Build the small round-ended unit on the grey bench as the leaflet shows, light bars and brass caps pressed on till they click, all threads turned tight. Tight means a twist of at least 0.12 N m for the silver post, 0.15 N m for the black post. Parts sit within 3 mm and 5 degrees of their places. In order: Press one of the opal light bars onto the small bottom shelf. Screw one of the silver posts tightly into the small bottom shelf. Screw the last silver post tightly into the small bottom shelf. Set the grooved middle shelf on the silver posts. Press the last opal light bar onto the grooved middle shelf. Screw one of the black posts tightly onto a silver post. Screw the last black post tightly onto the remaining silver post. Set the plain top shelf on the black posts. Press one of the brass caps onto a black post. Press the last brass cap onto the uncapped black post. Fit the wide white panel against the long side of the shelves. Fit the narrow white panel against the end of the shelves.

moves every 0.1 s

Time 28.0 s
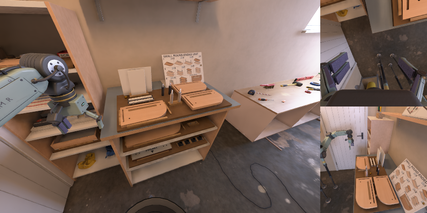C537 R425588324500600500599500510120e418552237 E495537

hold
R500497500
R500492500e500492500
R500487500e500486500
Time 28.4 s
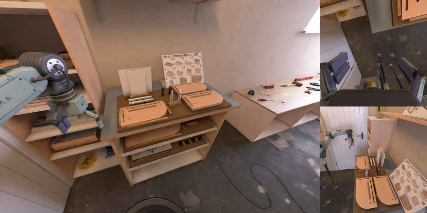C537 R425587324500600500599500510120e418552237 E495537

R500488500e500486500
R500495500
hold
hold
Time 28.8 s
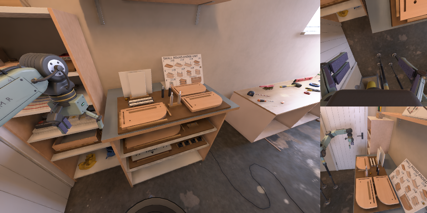C537 R425588324500600500599500510120e418551237 E495537

B500499501
B502495502
B504490504
B505484506
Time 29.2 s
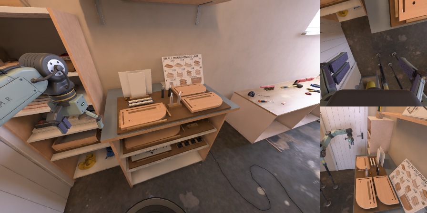C537 R425587324500600500599500510120e417551237 E495537

B507479509
B508475511
B510471513
R500500500 B512467515
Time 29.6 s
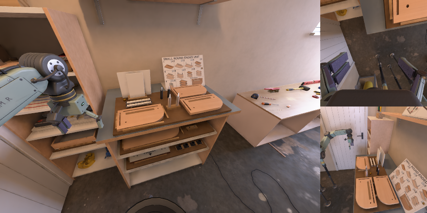C537 R425587324500600500599500510120e416551237 E495537

B513464516
B513462517
B514459518
B515457518
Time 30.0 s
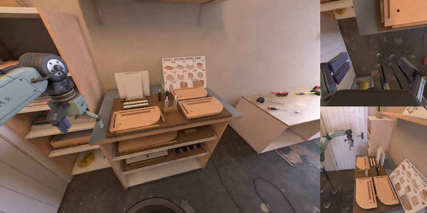C537 R425587324500600500599500510120e418551237 E495537

B515457519
B515457519
B515458519
B514459518
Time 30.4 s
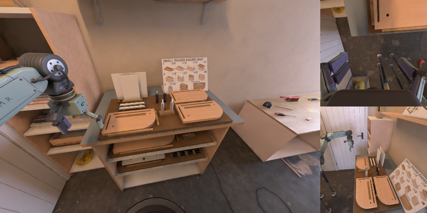C537 R425587324500600500599500510120e416551237 E495537

B513462517
B512465515
B512467514
B510471513
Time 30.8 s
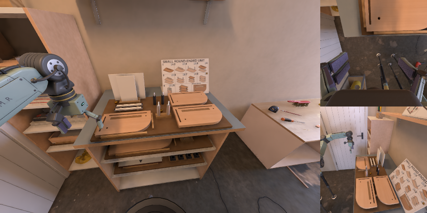C537 R425587324500600500599500510120e416551237 E495537

B509474511
B507479509
B505485507
B504490505
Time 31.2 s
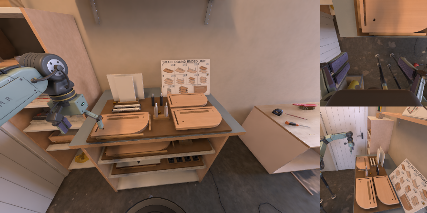C537 R425587324500600500599500510120e417551237 E495537

B502495502
hold
hold
hold
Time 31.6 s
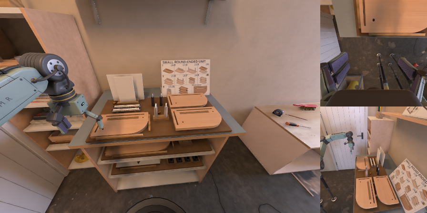C537 R425587324500600500599500510120e418551237 E495537

E510503
E528508
E543512
E542511
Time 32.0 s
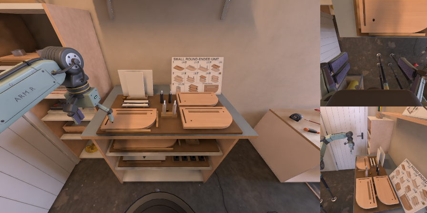C539 R437587332500600500600500499120e419551247 E501539

hold
hold
hold
hold
hold
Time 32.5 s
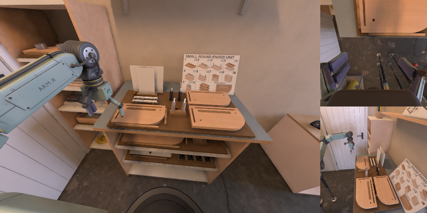C540 R444586336500600500600500492120e421550253 E505540

hold
hold
R506501514500491500460
R513502529500480500460
R519504543500471500460e508498544
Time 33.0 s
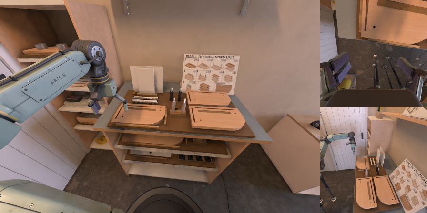C540 R447587344500600500599500511114e422549258 E505540

R522505550500465500460e512499551
R525505554500462500460e519493553
R525505554501462501460e524490550
R525504555501462501460e528492549
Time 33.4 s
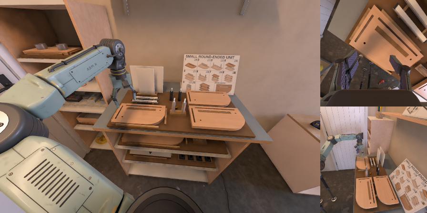C540 R457589368500600499578501562079e429546281 E505540

R525505556501462500460e531495550
R526505554501462500460e533498548
R526506552501463501460e536502546
R525507547501466501500e536505541
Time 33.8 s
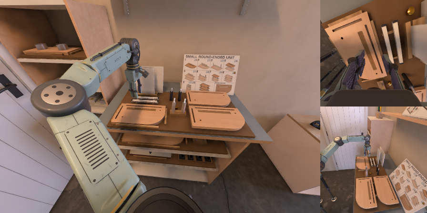C540 R468591390500600498534501594043e444546303 E505540

R522510540501471501500e533507534
R516519529502480501500
R509527518502489500500
R503528510501495500500
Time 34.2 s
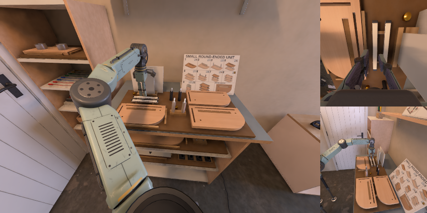C540 R474600401500600499509501600025e454550314 E505540

R500521505
R500511501
hold
hold
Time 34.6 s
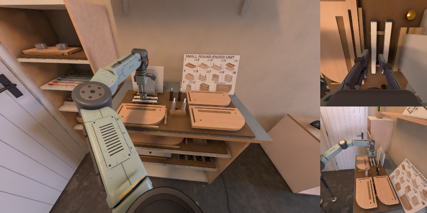C540 R474604402500600500509500600025e453553315 E505540

hold
R500505501
R499511501
R499515500500500499500
R500515500e496503498
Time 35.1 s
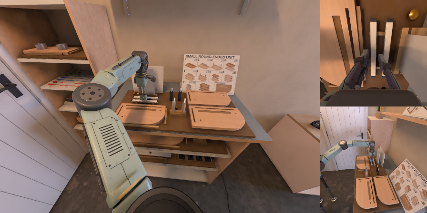C540 R474608402500600500509500600025e452555315 E505540

R500515500
R500513500
R500509500
R500504500
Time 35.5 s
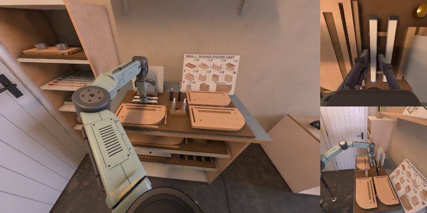C540 R474614402501600500509500600025e451557315 E505540

hold
R500500500500500500475
hold
hold
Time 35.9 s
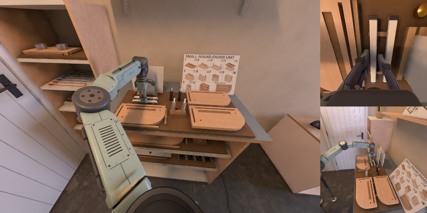C540 R474614402501600500509500600019e451557315 E505540

hold
hold
hold
hold
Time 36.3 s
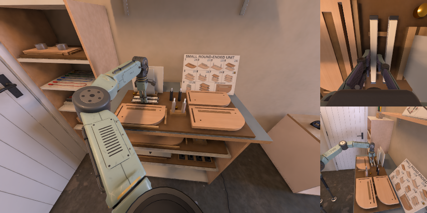C540 R474614402501600500509500600016e451557315 E505540

hold
hold
hold
R500494500
R500488499
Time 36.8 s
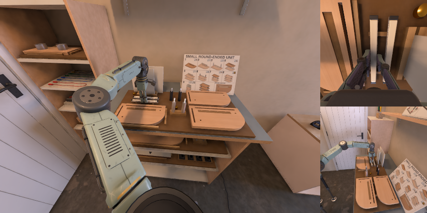C540 R474613402501600500508500600016e451557315 E505540

R500483497
R499483493
R497489484
R496497475
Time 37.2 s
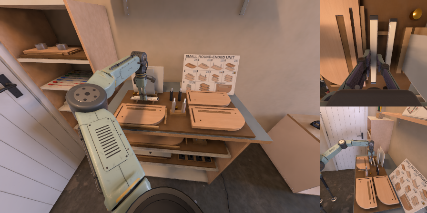C540 R474607398500600500509500600016e449553312 E505540

R495500466500499500500e473499474
R495501462e472500471
R495503467
R496505476
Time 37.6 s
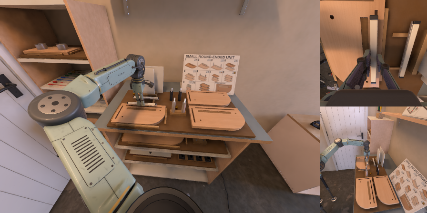C540 R472607385500600501508499600016e438552300 E505540

R498507485
R499506491
hold
hold
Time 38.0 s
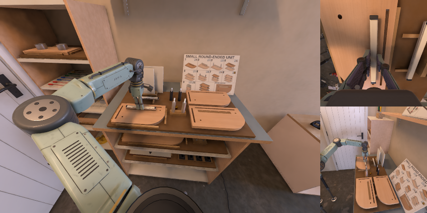C540 R471610379500600500508500600016e435553296 E505540

R500500500
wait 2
R500501500
R500502500
R500503500500501500500
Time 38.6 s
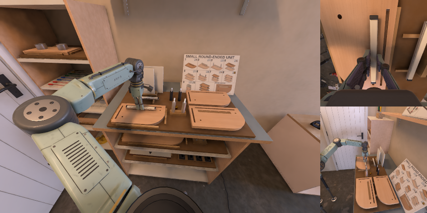C540 R471610379500600500508500600016e435553296 E505540

R500503500
R500503500
R500503500
R500503501
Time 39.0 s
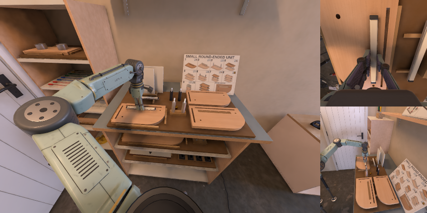C540 R471612379500600500509500600016e435554296 E505540

R500502500
R500501500
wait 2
R500502500
R500503500
R500505500
R500507500
R500509500
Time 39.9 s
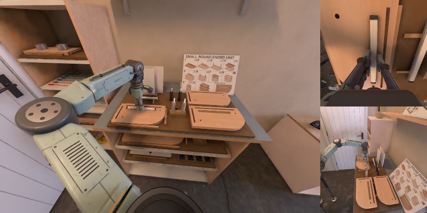C540 R471612380501600500509500600016e435555297 E505540

R500510500
R500511500
R500511500
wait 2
R500506500
R500501500500500500514
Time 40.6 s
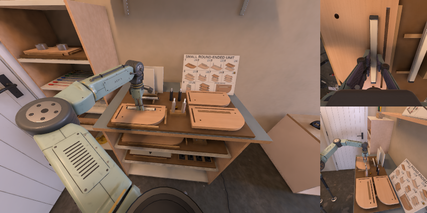C540 R471612380500600500509500600016e434555297 E505540

R500500500
hold
hold
hold
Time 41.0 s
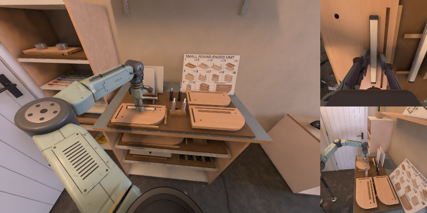C540 R471612379500600500509500600030e434555296 E505540

hold
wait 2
R500490500499500500510e503493499
R501479500e506487500
R506469500500499500500e507488502
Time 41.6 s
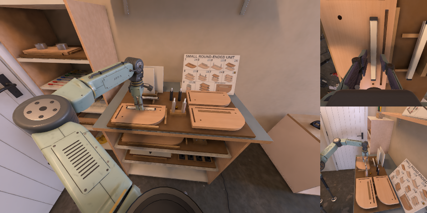C540 R471608379501600500509500600037e436552296 E505540

R513465499500498500500e507495506
R525463498500496501500e511493509
R538465496500493501500e517485511
R549467495500492500500e523480514
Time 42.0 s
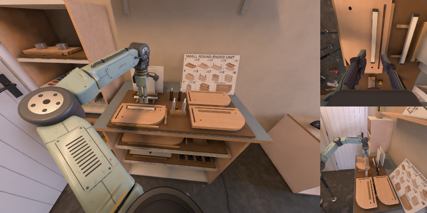C540 R481592379500600500502500600040e440548300 E505540

R552473495499492500500e523488517
R553482495499492500500e522497521
R552492495500492500500
R550500495500493500500
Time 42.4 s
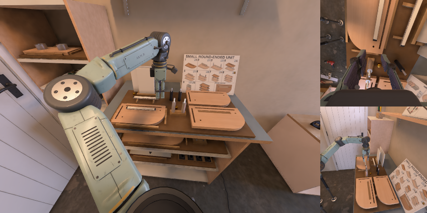C540 R504584377500600500490500600040e450544307 E505540

R549504495500494499500
R541505496500495499500e519497512
R528504497500496500500e514496507
R514501498
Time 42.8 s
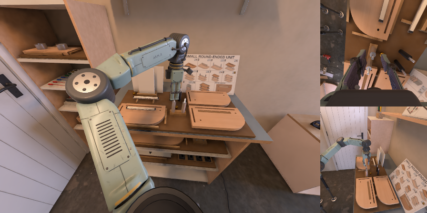C540 R521586375499600500483500598040e458543313 E505540

hold
R500501500500500499500
hold
R500501500
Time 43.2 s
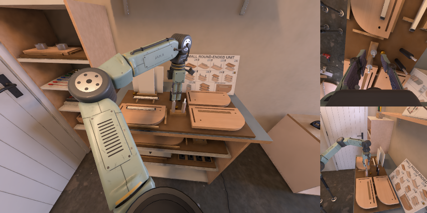C540 R522586375500600500482500598040e458543313 E505540

R500508501
R500517501
R500525500500500499500
R500529499
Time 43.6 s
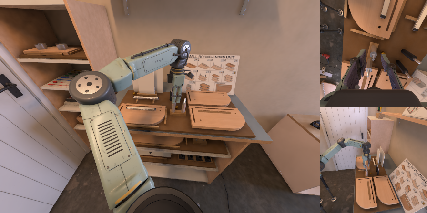C540 R522591375500600500482500598040e457546314 E505540

R499528500e493511501
R500525500e495507500
R500516500
R500507500
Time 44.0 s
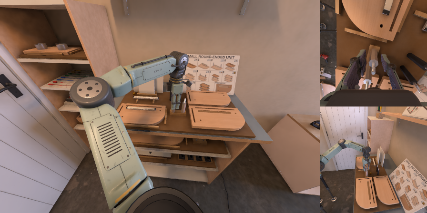C540 R522603375501600500482501598040e455550314 E505540

R500502500
hold
R500500500500500500460
hold
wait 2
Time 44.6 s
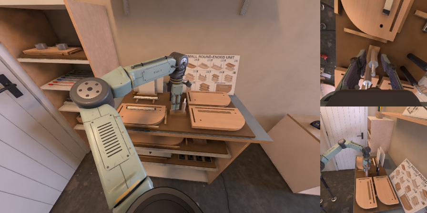C540 R522603375501600500482500598040e455550315 E505540

hold
hold
hold
hold
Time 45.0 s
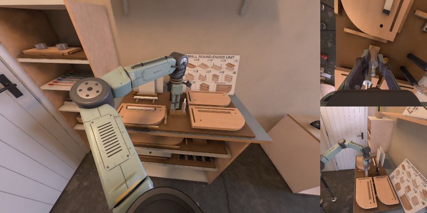C540 R522603375501600500482500598021e455550315 E505540

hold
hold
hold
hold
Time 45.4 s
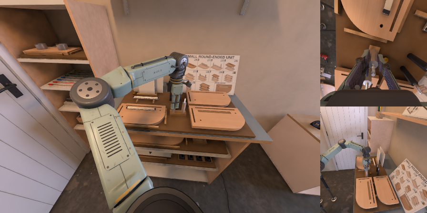C540 R522603375501600500482500598020e455550315 E505540

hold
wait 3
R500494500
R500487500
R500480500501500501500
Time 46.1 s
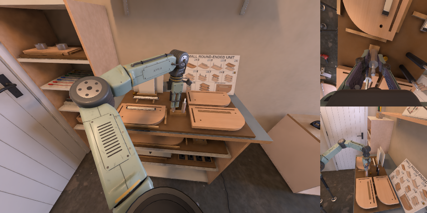C540 R522600375501600500482500598021e455549314 E505540

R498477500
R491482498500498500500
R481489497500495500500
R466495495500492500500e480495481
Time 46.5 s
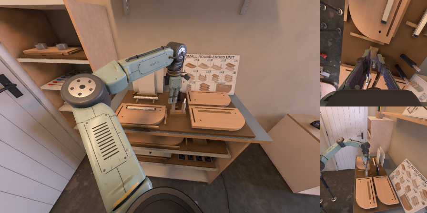C540 R516593374500600501477499597013e454546312 E505540

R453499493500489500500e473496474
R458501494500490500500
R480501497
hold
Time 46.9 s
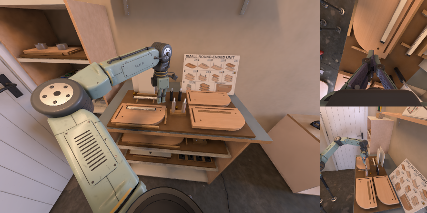C540 R503593372501600501467499594000e445545303 E505540

R501500500
hold
R500499500500500500540
R500494500
